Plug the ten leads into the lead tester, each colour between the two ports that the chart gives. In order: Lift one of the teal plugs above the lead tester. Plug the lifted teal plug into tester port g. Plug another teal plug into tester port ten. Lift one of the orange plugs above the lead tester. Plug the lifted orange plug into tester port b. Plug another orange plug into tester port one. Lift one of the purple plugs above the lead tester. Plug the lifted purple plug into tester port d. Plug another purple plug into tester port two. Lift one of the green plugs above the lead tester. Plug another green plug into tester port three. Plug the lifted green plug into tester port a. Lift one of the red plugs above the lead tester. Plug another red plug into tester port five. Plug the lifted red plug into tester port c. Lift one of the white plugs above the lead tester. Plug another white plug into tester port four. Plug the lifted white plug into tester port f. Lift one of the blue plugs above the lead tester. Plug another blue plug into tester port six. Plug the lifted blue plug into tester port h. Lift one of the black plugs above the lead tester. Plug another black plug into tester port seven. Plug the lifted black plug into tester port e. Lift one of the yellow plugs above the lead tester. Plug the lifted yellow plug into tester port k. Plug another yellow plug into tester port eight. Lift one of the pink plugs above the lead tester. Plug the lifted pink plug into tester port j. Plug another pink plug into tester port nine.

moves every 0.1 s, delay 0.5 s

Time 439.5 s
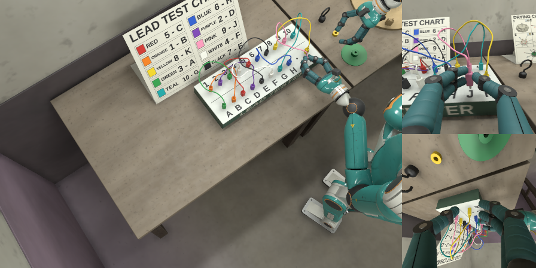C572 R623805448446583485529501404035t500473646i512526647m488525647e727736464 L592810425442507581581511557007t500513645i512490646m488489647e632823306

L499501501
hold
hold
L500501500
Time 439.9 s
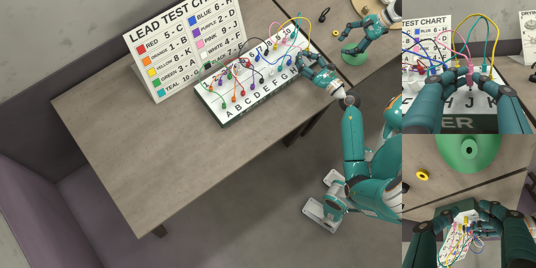C572 R628814443441580487521500402035t500473646i512526647m488525647e730738463 L588813431437505578578512562007t500513645i512490646m488489647e629821312

L501502499
L501503499
L500503499
hold
L500501500
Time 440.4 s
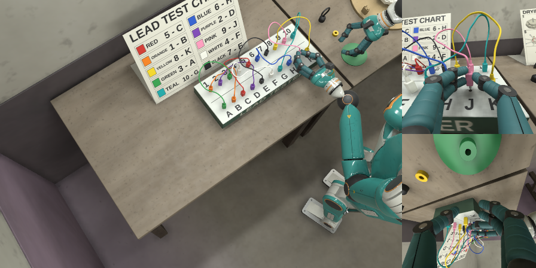C572 R629814443441580488521500402035t500473646i512526647m488525647e730738463 L587814432437505578578512562007t500513645i512490646m488489647e629821312

hold
hold
L500502500
L500503500
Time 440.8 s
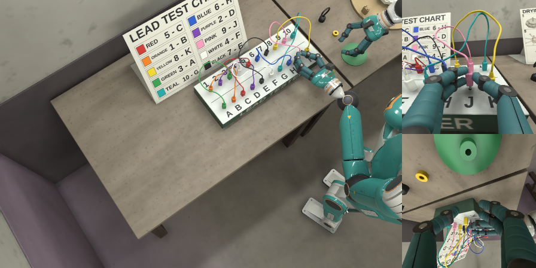C572 R629814443441580488521500402035t500473646i512526647m488525647e730738463 L588815431437505578578512562007t500513645i512490646m488489647e629821312

L500504500
L500505500
R500500500 L500506500t500488495m500510495
L500506500t500487494i500510496m500512495
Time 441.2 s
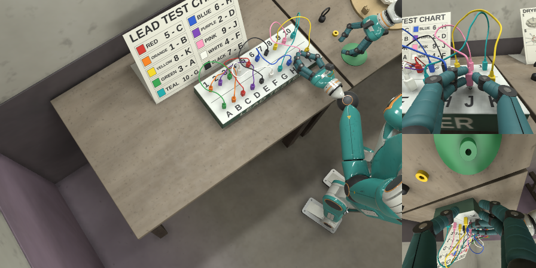C572 R629814443441580488521500402035t500473646i512526647m488525647e730738463 L588815431437505578578512562007t500513645i512490646m488489647e629821312

L500506501t500485493i500511495m500513494
L500507501
L500509500
L500510499
